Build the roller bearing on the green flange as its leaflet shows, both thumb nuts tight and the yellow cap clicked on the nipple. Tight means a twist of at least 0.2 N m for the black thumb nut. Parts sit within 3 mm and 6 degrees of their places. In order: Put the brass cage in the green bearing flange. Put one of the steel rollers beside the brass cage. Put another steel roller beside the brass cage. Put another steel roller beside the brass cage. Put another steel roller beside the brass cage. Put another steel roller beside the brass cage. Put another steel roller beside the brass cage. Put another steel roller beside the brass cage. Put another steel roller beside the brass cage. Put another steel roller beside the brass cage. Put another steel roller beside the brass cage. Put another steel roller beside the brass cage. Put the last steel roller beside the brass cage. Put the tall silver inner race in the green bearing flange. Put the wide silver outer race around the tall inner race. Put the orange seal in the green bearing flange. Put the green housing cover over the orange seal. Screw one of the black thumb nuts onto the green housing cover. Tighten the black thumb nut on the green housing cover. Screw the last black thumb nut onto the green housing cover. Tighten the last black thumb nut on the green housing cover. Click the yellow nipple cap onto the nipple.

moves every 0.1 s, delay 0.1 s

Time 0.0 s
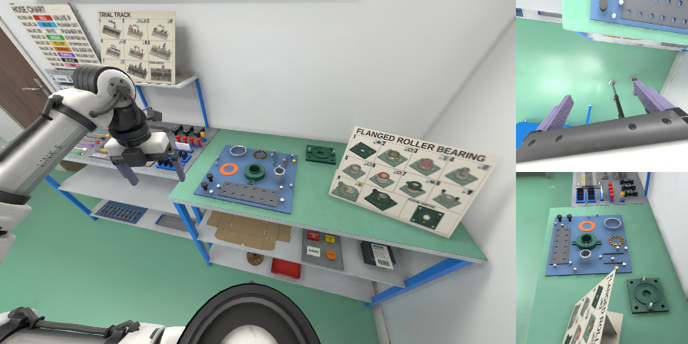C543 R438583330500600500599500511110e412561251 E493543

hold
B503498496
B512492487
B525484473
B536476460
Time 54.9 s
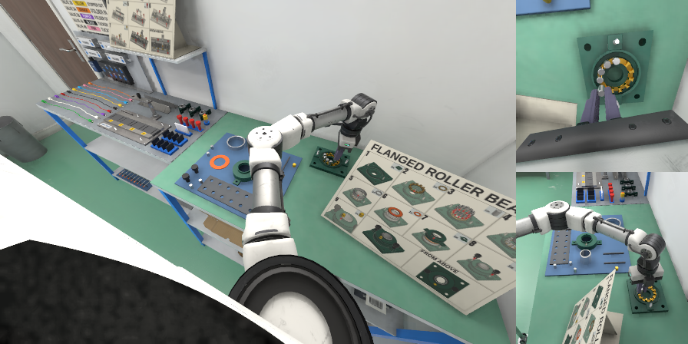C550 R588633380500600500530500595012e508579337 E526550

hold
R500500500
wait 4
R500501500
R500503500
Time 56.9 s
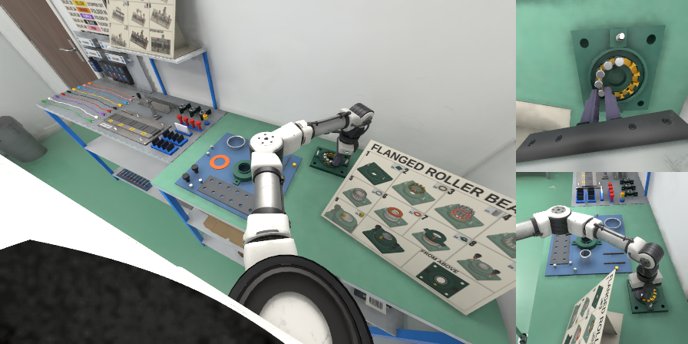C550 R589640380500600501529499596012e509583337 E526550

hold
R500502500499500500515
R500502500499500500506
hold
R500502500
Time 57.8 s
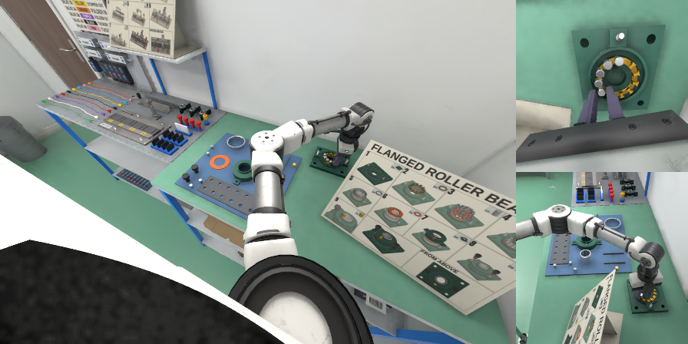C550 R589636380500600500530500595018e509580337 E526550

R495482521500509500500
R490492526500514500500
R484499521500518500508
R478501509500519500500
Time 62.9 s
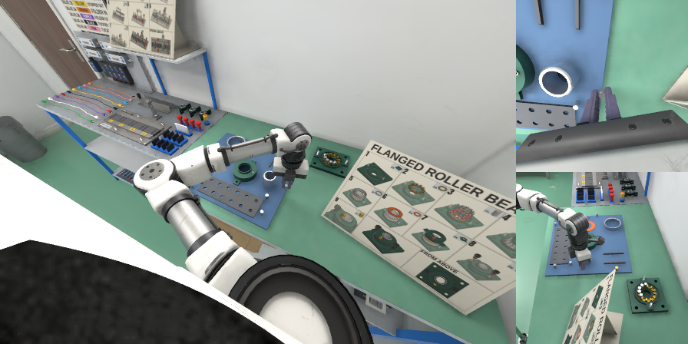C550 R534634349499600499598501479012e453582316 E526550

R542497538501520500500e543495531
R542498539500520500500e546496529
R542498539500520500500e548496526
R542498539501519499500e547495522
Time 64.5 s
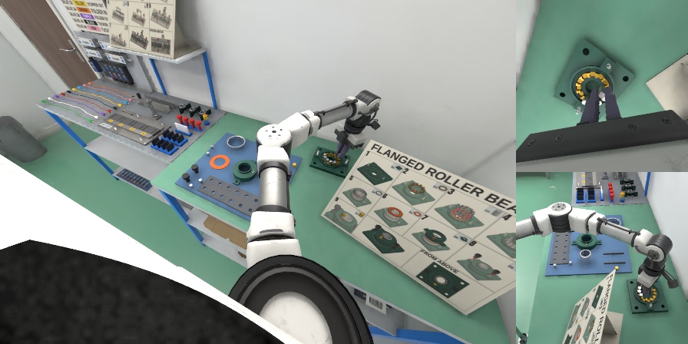C550 R592632382500600501532500405012e513578337 E526550

hold
R500500500
hold
hold
hold
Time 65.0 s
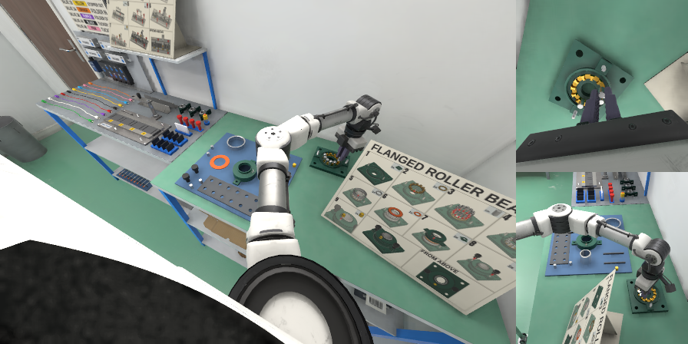C550 R592633381500600500531500405012e513578337 E526550

hold
R500501500
R500502500
R500504500
R500505500
R500506500
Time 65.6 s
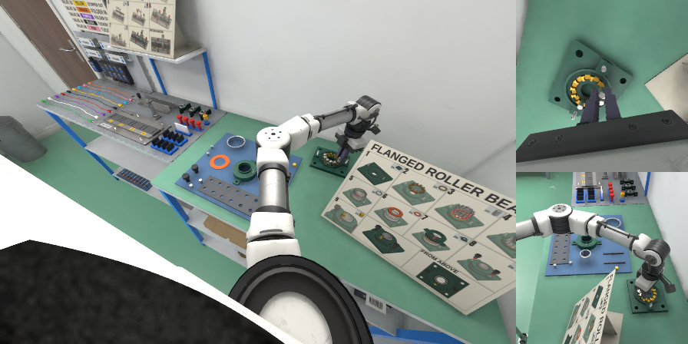C550 R592635381500600500531500405012e513579337 E526550

R501507501
R501507500
R500506500
R500506500
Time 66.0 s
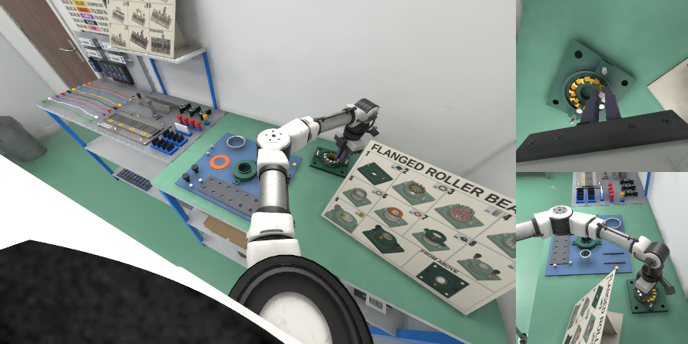C550 R593637381500600500531500405012e513581337 E526550

R500506500
R500506500
R500505500
R500504500
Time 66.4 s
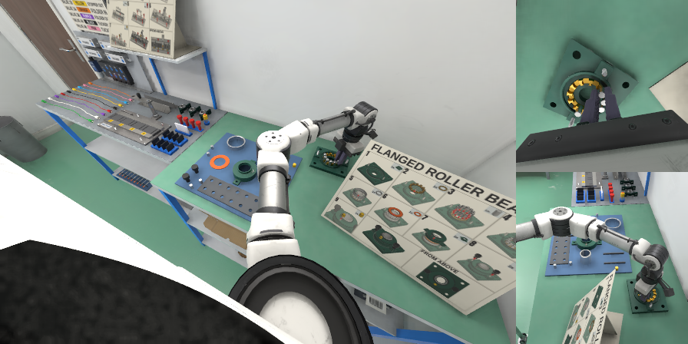C550 R592640381500600500531500405012e513582337 E526550

hold
hold
R500501500
hold
hold
hold
R500500500
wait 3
R500500500500500500515
R500500500500500500505
hold
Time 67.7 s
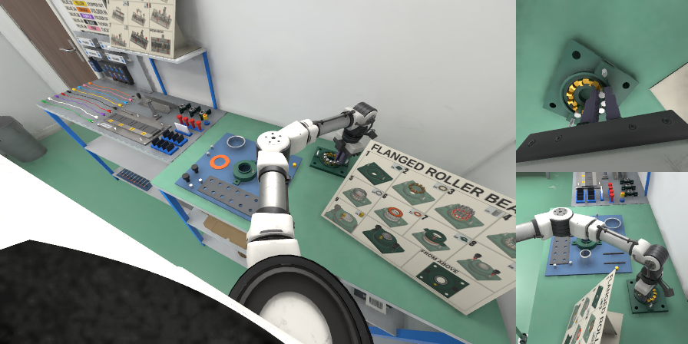C550 R592640381500600500531500405012e513582337 E526550

hold
hold
hold
hold
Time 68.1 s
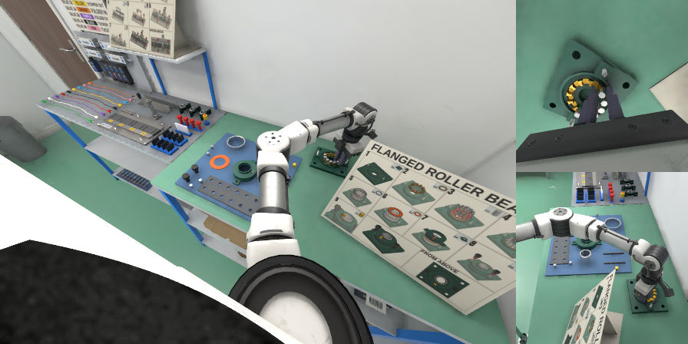C550 R592640381500600500531500405017e513582337 E526550

R500496500
R500490500
R499481504
R496474509
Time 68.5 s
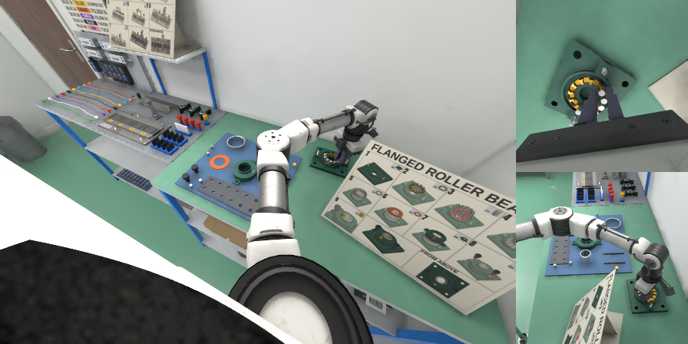C550 R592636382500600500531500405017e513580337 E526550

R489479518
R481490525500499500509
R470498518e482497501
R459500501500498500500e460499499
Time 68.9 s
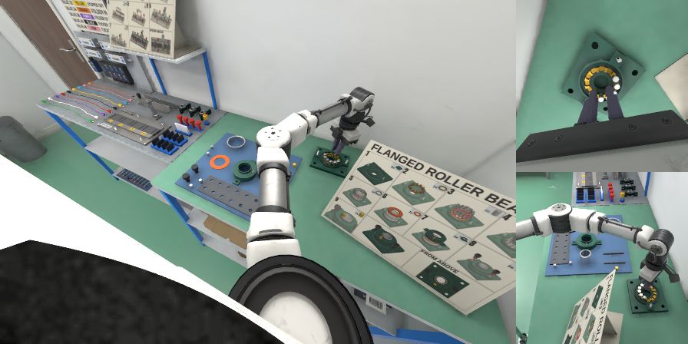C550 R585630390500600500532500405017e511578337 E526550

R452499485e444500496
R452500474e442503492
R455500469499499500500e442502488
R456500466499498500500
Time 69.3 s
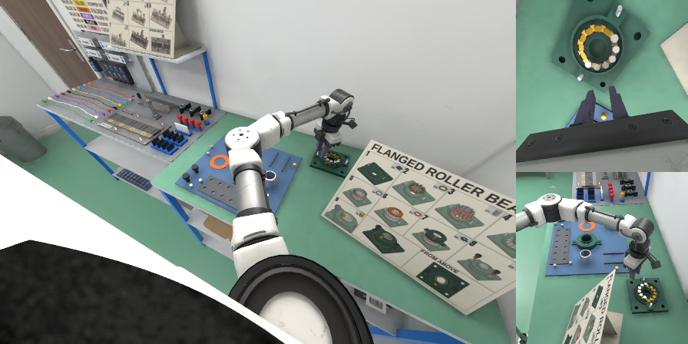C550 R566630381500600501533501406026e488578334 E526550

R456500465
R456500465499499500500
R456500465499499500500e453502477
R456500465499498500500e453500473
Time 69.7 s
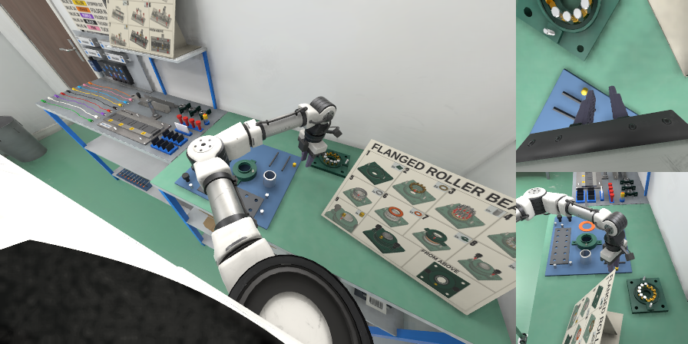C550 R545629365500600501536500407026e467579326 E526550

R456500465e455502470
R456500465e458503468
R456501465500499500500e457503463
R456501465
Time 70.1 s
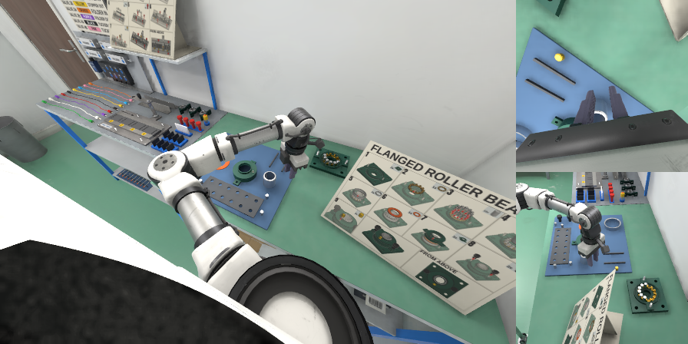C550 R529630353500600501537501407026e448581312 E526550

R458502466499499501500
R460506468499499501500
R469510476
R482513486499499500500e485504478
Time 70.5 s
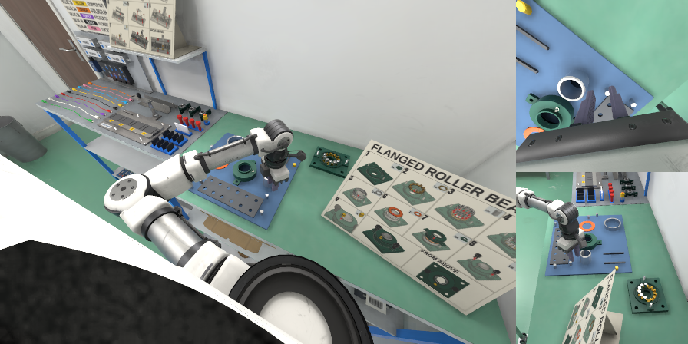C550 R513633340500600501539501408026e435584296 E526550

R493511494e494501491
Re499501498
hold
hold
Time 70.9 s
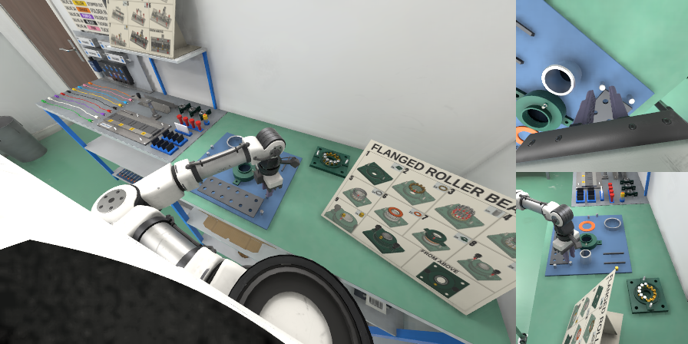C550 R512635339500600500539500408026e433584294 E526550

hold
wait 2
R500507500
R500514499
R500517499
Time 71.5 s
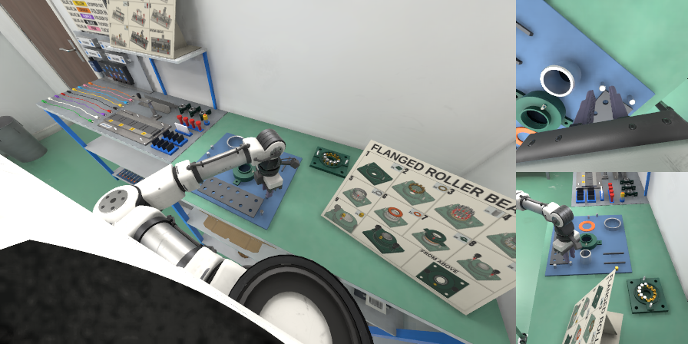C550 R512638339500600500539500408026e433586294 E526550

R500515500
R500510500
hold
hold
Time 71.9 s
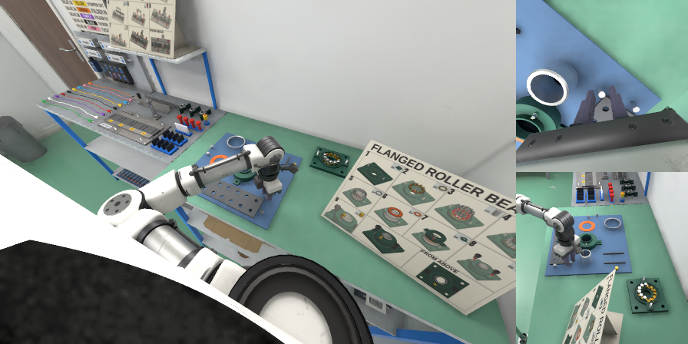C550 R511642339500600500539500408026e433588293 E526550

hold
R500500500500500500482
hold
hold
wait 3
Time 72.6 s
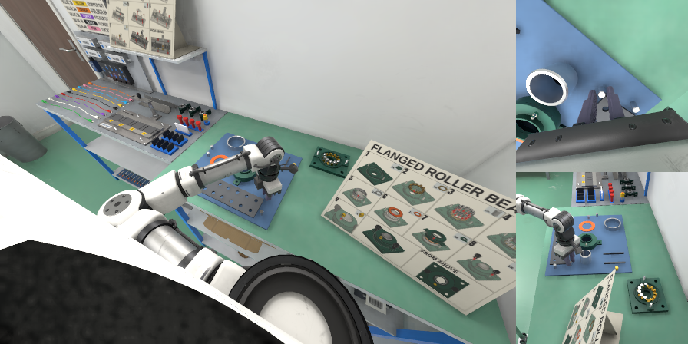C550 R511642339500600500539500408012e433588293 E526550

hold
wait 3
R500493500
R501485501
R508479505501499500500
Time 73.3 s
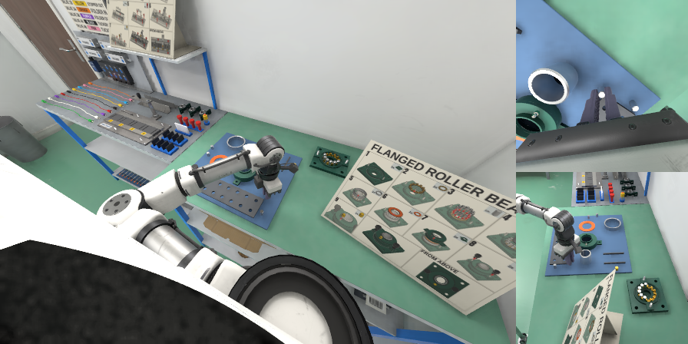C550 R512639339500600500539500408012e433587294 E526550

R518479510500497500500
R531485517500495500500e522489533
R541492523500494500500e531490541
R547496526500493500500
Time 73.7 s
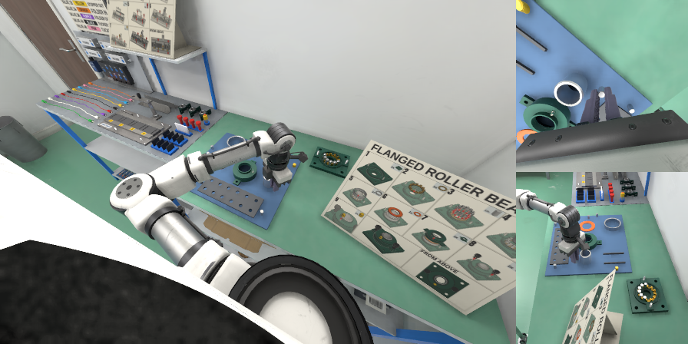C550 R523633345500600500545500410012e442583306 E526550

R548497526500493500500
R548498526500493500500
R548498526501493499500
R548498527501493499500e543495529
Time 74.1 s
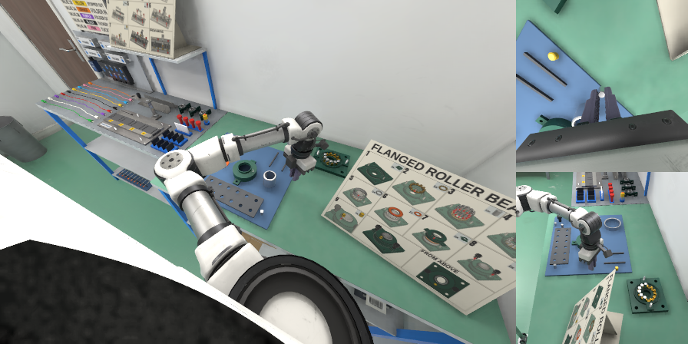C550 R546631357500600500554500416012e460582322 E526550

R547498527501493500500e547495527
R547499527500493500500e548496524
R548499526500493500500e547496520
R547499526501492500500e548496517
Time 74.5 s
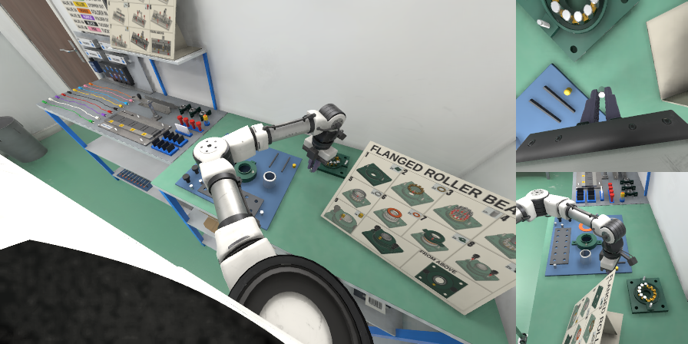C550 R565631368499600499563500422012e480580332 E526550

R547498527501492500500
R547498527501493500500
R547500527501493500500
R545501526501493499500e553495505
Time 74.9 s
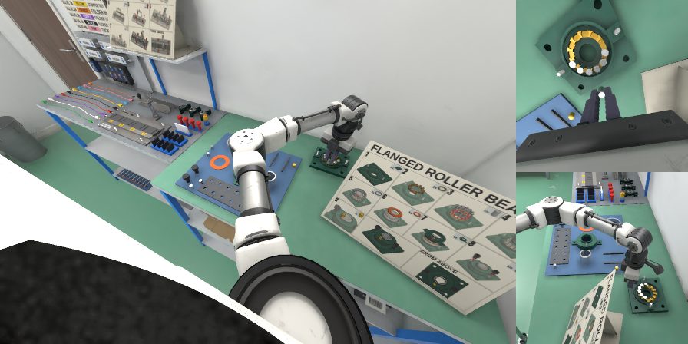C550 R585631379499600499571500429012e502579337 E526550

R540503523501494499500
R527507516501496500500
R514510509501498500500
R504508505
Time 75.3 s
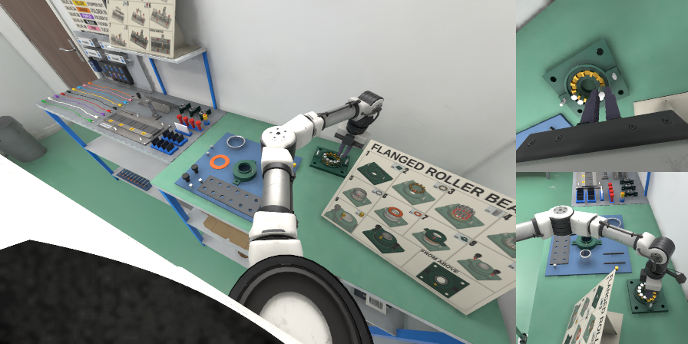C550 R595633384500600500574500433012e518579337 E526550

hold
hold
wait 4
R500501500
R500503500
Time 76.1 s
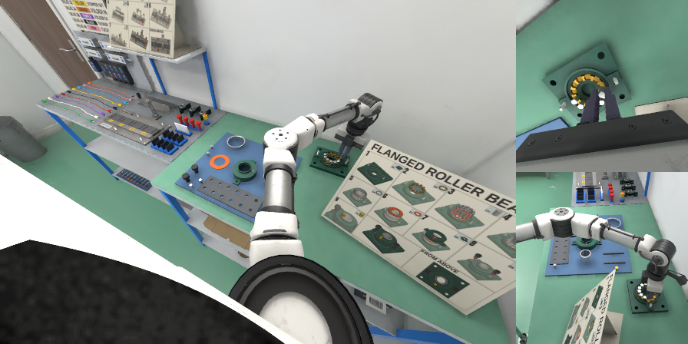C550 R595633385500600500574500433012e518579337 E526550

R500504500
R500505500
R500506500
R500507500
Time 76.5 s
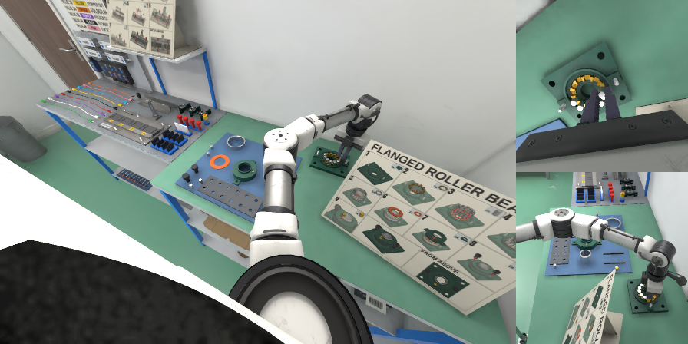C550 R595635384500600500574500433012e518580337 E526550

R500506500
R500506500
R500506500
R500506500
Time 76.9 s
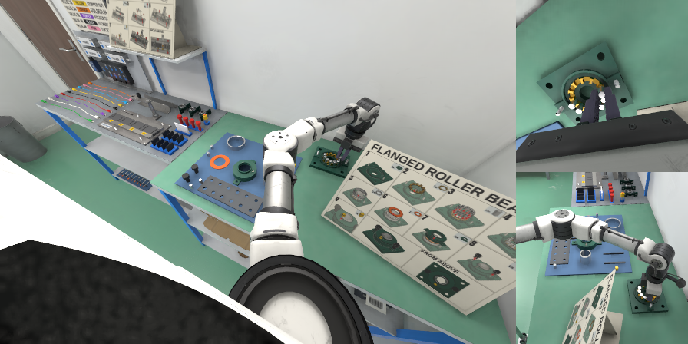C550 R595638385500600500574500433012e518582337 E526550

R500505500
R500505500
R499504500
hold
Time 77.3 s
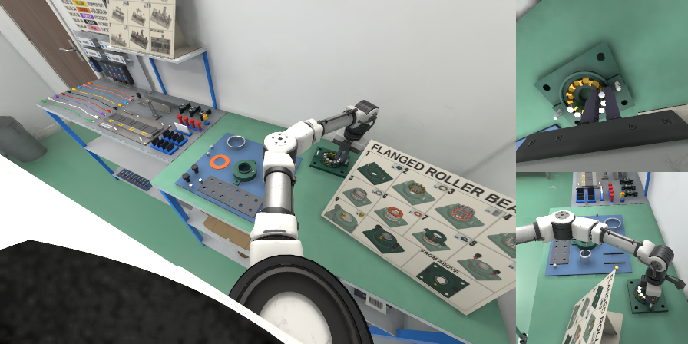C550 R595639385500600500574500433012e518583337 E526550

hold
R500500500
hold
hold
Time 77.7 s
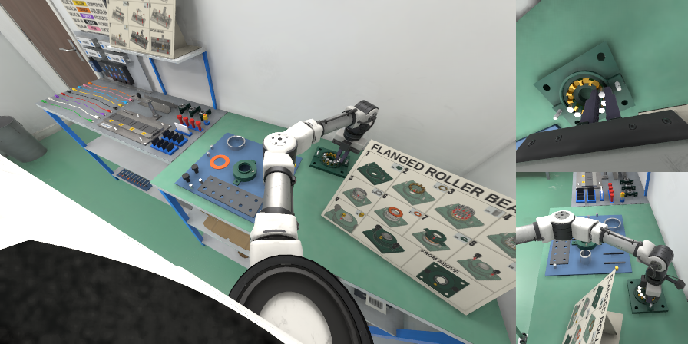C550 R595639385500600500574500433012e518583337 E526550

hold
R500501500500500500514
R500501500500500500505
hold
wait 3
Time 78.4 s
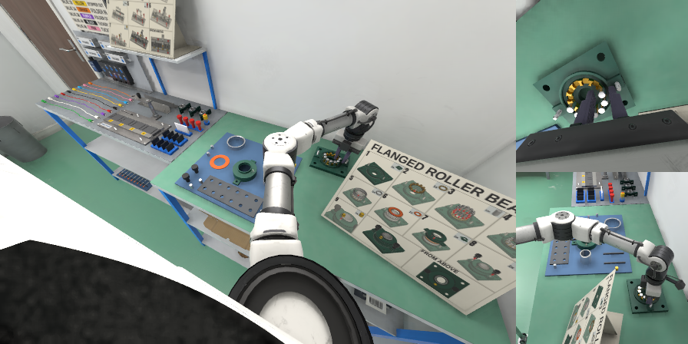C550 R595640385500600500574500433018e518583337 E526550

R500497500
R500491500
R499483501
R496477506
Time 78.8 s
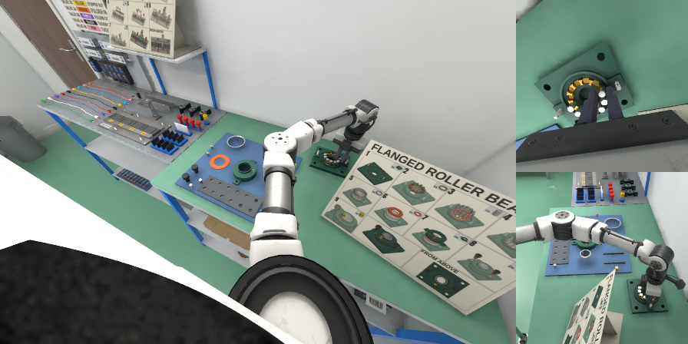C550 R595637384500600500574500433017e518581337 E526550

R489477512
R478486517
R468496513500500500509e476497501
R459501498e457499500
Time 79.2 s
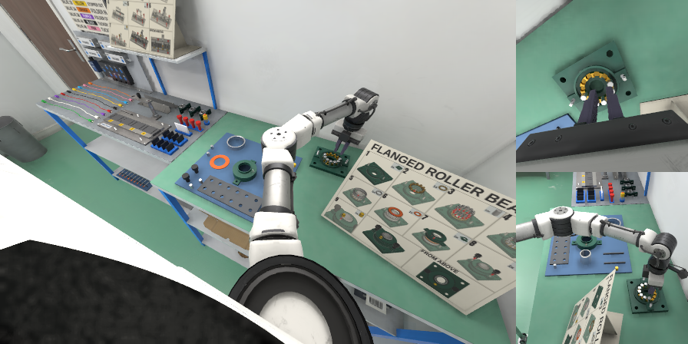C550 R589630390500600500574500433017e513578337 E526550

R454501482
R454501470
R457501465
R459502462e445503486
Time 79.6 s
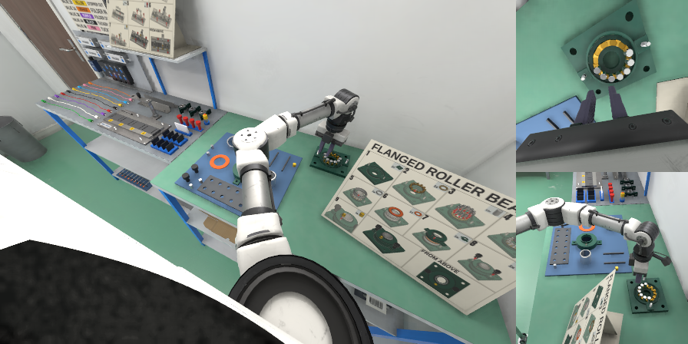C550 R571630382500600501574501433026e490580335 E526550

R459502461
R459501460
R459501460
R460501461e454505475
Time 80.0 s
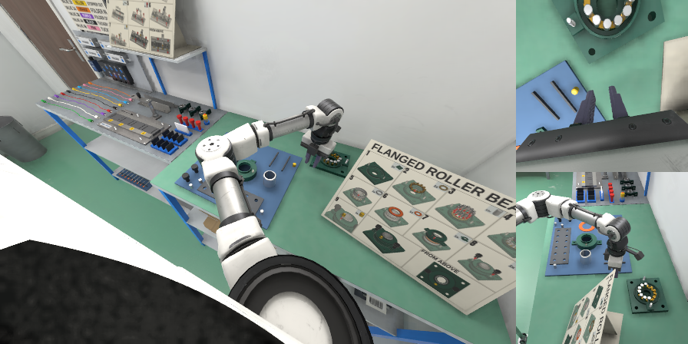C550 R553631366500600501574501433026e469582327 E526550

R460502461e455503472
R460502461e456503469
R459502461e457503466
R459501461e461504464
